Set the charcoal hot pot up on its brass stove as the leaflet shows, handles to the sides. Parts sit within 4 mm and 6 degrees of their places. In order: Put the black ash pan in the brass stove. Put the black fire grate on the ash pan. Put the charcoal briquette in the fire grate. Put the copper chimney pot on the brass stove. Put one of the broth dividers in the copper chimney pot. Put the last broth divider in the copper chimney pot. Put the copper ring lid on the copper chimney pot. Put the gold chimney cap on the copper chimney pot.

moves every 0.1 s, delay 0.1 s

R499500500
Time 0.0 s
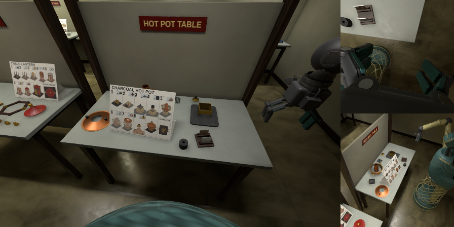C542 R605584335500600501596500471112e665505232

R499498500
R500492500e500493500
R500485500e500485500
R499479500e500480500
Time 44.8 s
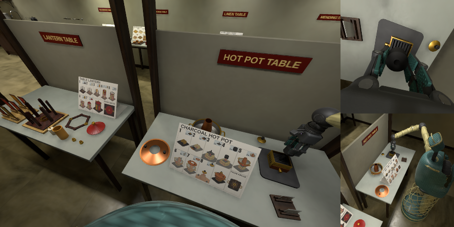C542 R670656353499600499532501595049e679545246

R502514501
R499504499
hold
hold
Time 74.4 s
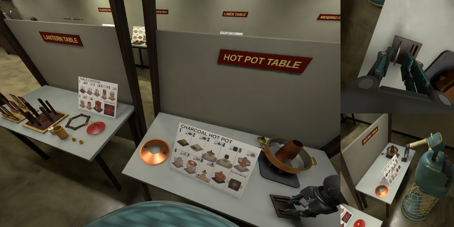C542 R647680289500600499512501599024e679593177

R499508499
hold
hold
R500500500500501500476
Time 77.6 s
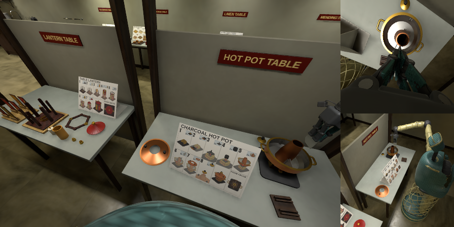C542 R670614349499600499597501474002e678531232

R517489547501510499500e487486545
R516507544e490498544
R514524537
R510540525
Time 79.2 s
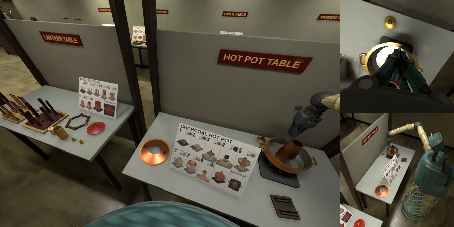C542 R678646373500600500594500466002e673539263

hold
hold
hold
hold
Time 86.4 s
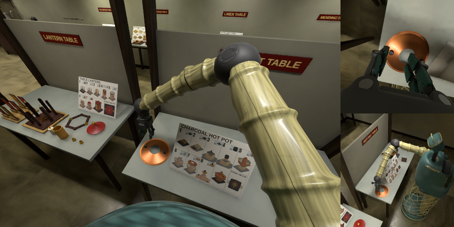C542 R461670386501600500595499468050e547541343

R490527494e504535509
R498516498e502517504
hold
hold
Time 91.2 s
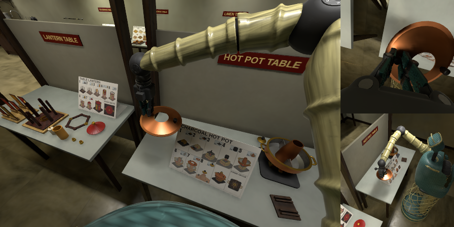C542 R477601372499600501594501467016e583507325

R539468479e538481475
R543475477499501499500e541484474
R546484476e543489474
R549492477e544494474
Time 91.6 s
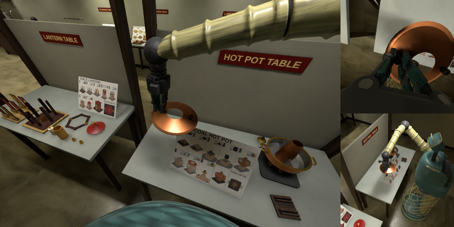C542 R495590363499600501594501466016e601500313

R551499480e545499474
R552504482e544502475
R552506483e544505474
R552506484e542506472
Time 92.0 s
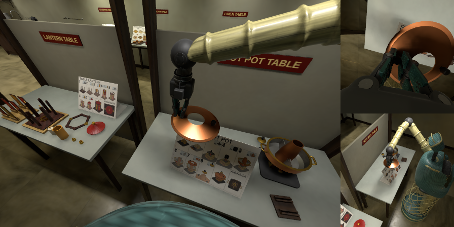C542 R518591354499600501594501466016e622501301

R553506485e542508470
R552506485e541509469
R552507485e540511467
R552506485e538513465
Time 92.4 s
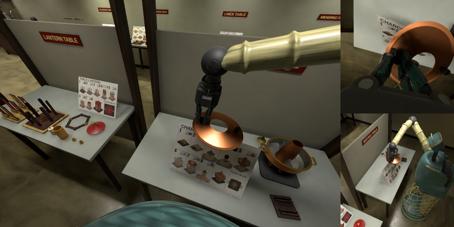C542 R541594348499600501594501466016e641505287

R553506487e537515464
R553506490e534516465
R554507494e532518465
R554507498e529520467
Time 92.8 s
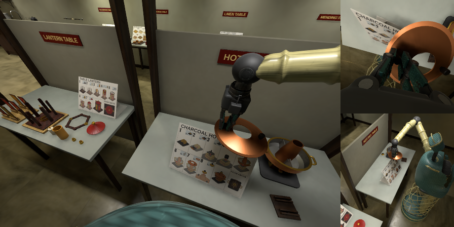C542 R564597344499600501594501466016e657513271

R554507500e527520468
R554507502e523520470
R554508504499501499500e520520472
R554509506e517519475
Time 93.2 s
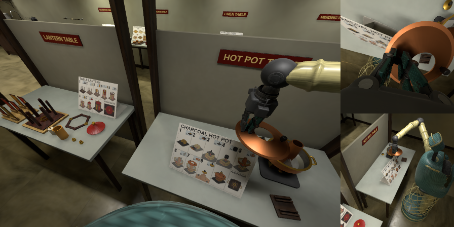C542 R588601344499600501594501466016e669523256

R553510508e515518478
R553510509e513519481
R552511511
R552512512
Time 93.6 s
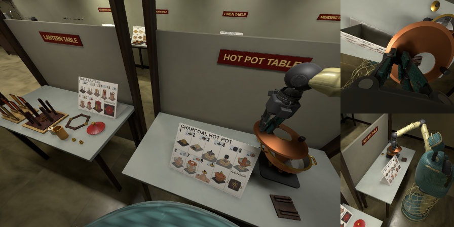C542 R611606348499600500594501466016e675532247

R552513513e507514490
R551514513e506515494
R550516514e505513496
R549518514e504512499
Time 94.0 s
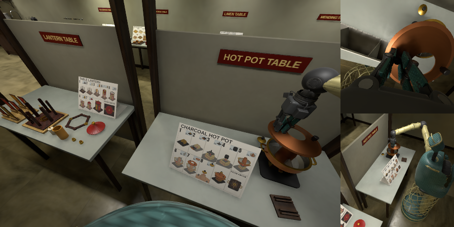C542 R634612354499600500594501466016e678538243

R547522514e503512502
R543527513e502511505
R532532510e502512506
R519534506
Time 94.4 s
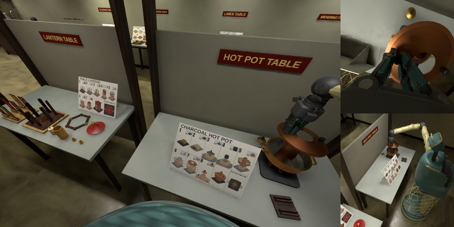C542 R652624359499600500594501466016e680544244

R508533502
R501530501
R499527500
R499523500e500508507
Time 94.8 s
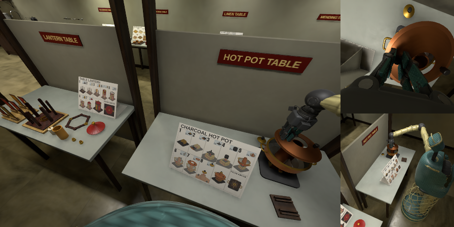C542 R654639360499600500594501466016e680548247

R499513499e501508503
Re500502502
hold
hold
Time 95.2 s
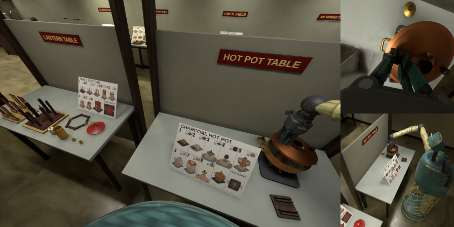C542 R654642360499600501594501466016e680550247

R499498500499500499500
hold
hold
hold
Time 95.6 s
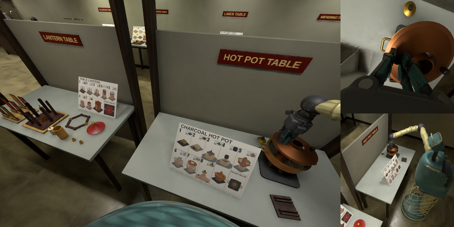C542 R654642360499600500594501466016e680549248

hold
hold
hold
R498498501
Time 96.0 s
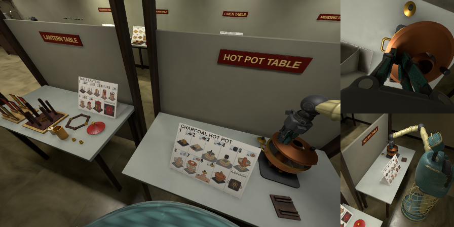C542 R654642360499600500594501466016e680549248

hold
R498498500500500498500
hold
hold
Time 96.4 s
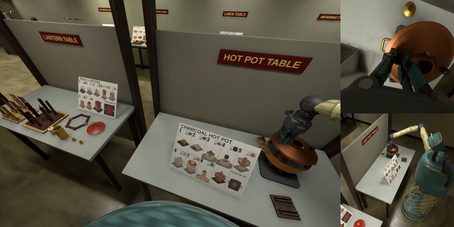C542 R654642360500600500594500466016e680549248

hold
hold
hold
R499506499499500497500
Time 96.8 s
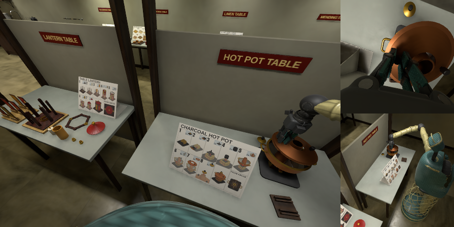C542 R654642360500600500594500466016e680549248

R499514499498500495500
R499518500499500495500
R499519500499500496500
R499517499499500497500e500508506
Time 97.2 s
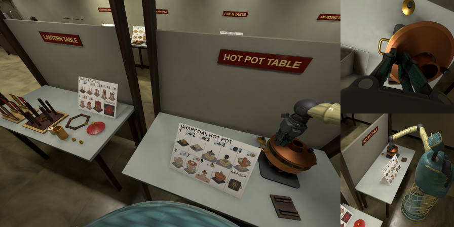C542 R654650360506600498594494466016e679549252

R499515499e500507505
R500513499
R499508500
R498503500
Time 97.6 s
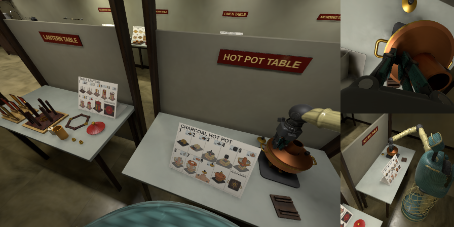C542 R654657360507600498594493466016e679552254

hold
hold
R500500500
hold
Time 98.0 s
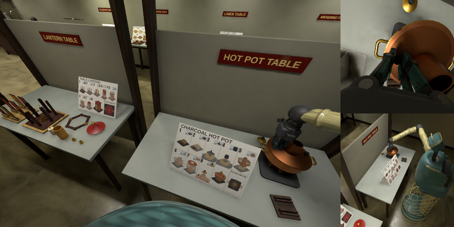C542 R654657360507600498594493466016e679552254

R500501500500500500514
hold
hold
R499499500
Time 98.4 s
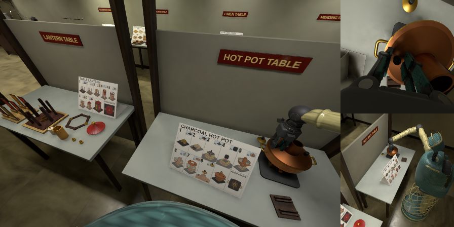C542 R654657360506600498594493466031e679552254

hold
hold
R499497500
R499487500
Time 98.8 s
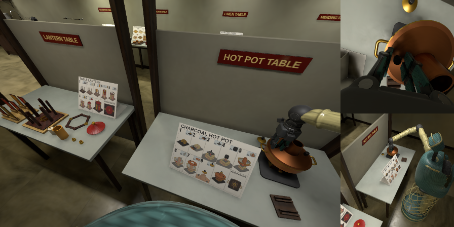C542 R654656360507600498594493466030e679552254

R499477502500498500500
R495471511500491500500e498493502
R492471522500483500525e495492511
R490473535500478501500e490490524
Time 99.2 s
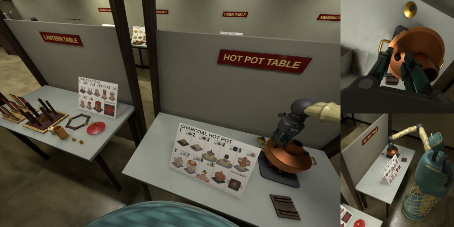C542 R653645365507600499598493479035e678548256

R491475542500476501500e487490531
R496476544500475501500e486493532
R504478543500475501500e486497532
R517485540500476501500e488501527
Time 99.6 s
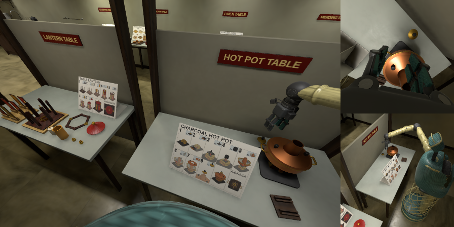C542 R652635383505600501599495516055e672545269

R527495536500476501500e491509524
R531514528500475501500
R530530520500475501500
R525541512500476501500
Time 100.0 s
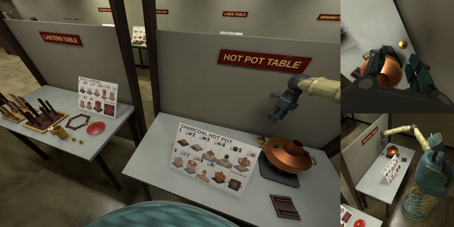C542 R664639396502600501586498552055e668552279

R518545508501476500500e499527512
R512548504501475500500e500530510
R508550502500475500500e499530508
R505551501500476500500
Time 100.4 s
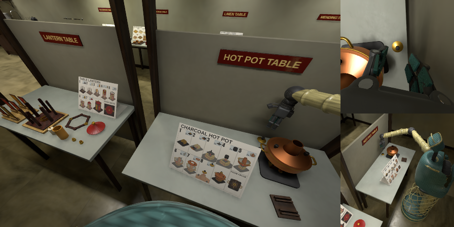C542 R670660399500600501560499580055e667564285

R503547500500477500500
R501538499500482500500
R500526499500488500500
R500512499500493500500
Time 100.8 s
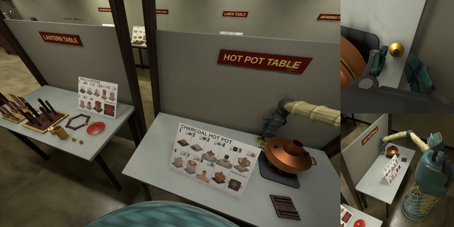C542 R671677400500600500536500593055e665573289

Re501506500
R499499500
hold
hold
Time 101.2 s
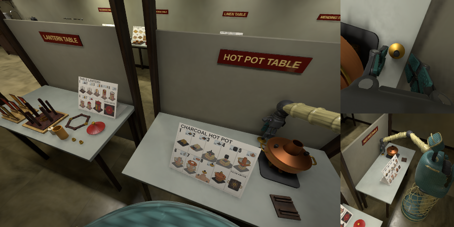C542 R671678400500600500534500594055e666574289

hold
R499501499500500499480
R499508499
R499517499501500500500
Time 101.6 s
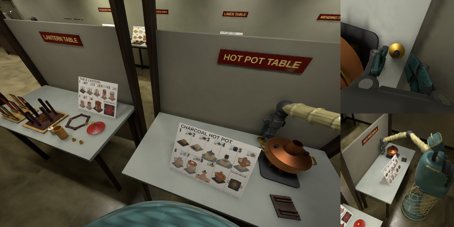C542 R671679400500600500534500594037e665575289

R499521499
R500520499
R499515499
R498512500
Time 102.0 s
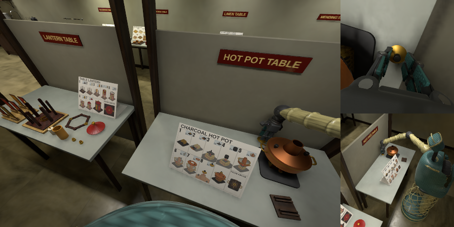C542 R671688399500600501534500594035e664579290

R499506500
hold
hold
R499499500500500500464
